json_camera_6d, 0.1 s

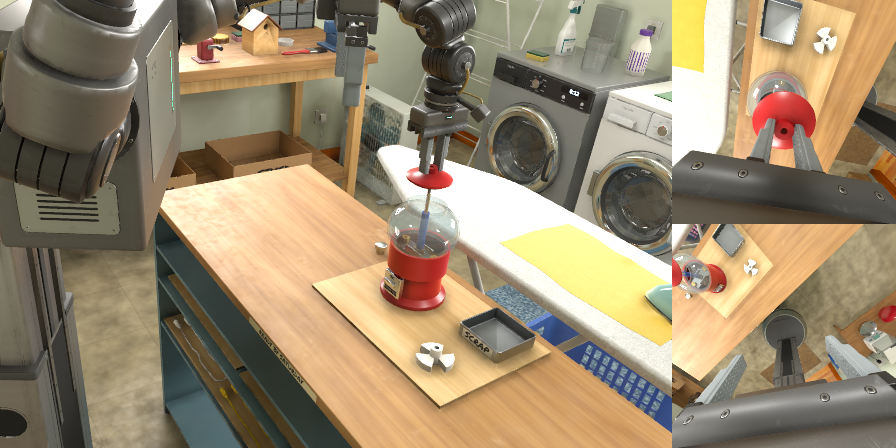R 14 -184 841, -8 87 49, 7 49 -87, 110. L 186 -114 1278, -8 87 48, -83 22 -52, 26. Base. Camera 828, 8 -87 -49
{"right": {"position": [0.014, -0.184, 0.841], "rotation": [0.994, 0.037, 0.105, 0.073, 0.492, -0.867], "gripper": 0.110}, "left": {"position": [0.186, -0.114, 1.278], "rotation": [0.560, 0.439, -0.703, -0.825, 0.216, -0.522], "gripper": 0.026}, "base": [0.000, 0.000, 0.000]}

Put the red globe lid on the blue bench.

{"right": {"position": [0.015, -0.183, 0.841], "rotation": [0.994, 0.037, 0.105, 0.073, 0.492, -0.867], "gripper": 0.110}, "left": {"position": [0.169, -0.094, 1.253], "rotation": [0.559, 0.440, -0.703, -0.825, 0.213, -0.523], "gripper": 0.021}, "base": [0.000, 0.000, 0.000]}
